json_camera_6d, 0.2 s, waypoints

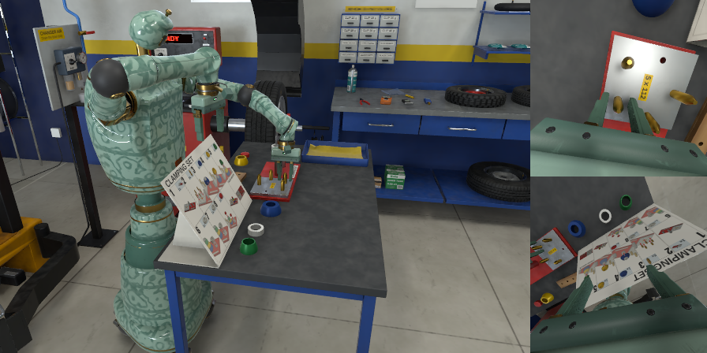R -169 -138 1229, 0 91 41, -48 36 -80, 95. L 81 5 1604, -2 97 25, -98 -8 20, 34. Base. Camera 723, -1 -91 -41
{"right": {"position": [-0.169, -0.138, 1.229], "rotation": [0.879, 0.194, -0.435, -0.476, 0.364, -0.800], "gripper": 0.095}, "left": {"position": [0.081, 0.005, 1.604], "rotation": [-0.215, 0.242, -0.946, -0.976, -0.077, 0.202], "gripper": 0.034}, "base": [0.000, 0.000, 0.000]}

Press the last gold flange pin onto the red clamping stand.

{"right": {"position": [-0.169, -0.138, 1.229], "rotation": [0.879, 0.194, -0.435, -0.476, 0.364, -0.800], "gripper": 0.095}, "left": {"position": [0.081, 0.006, 1.605], "rotation": [-0.214, 0.242, -0.946, -0.976, -0.077, 0.201], "gripper": 0.034}, "base": [0.000, 0.000, 0.000]}
